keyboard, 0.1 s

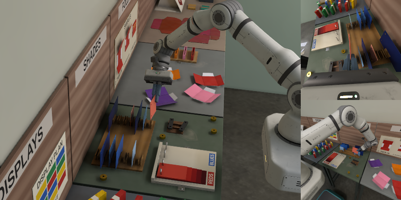R 69 937 1589, -12 71 -70, -96 10 27, 2. Base. Camera 1067, 3 51 86, 100 -5 0

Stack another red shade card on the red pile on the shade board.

> d3 s9 k2 e2 l2 x2
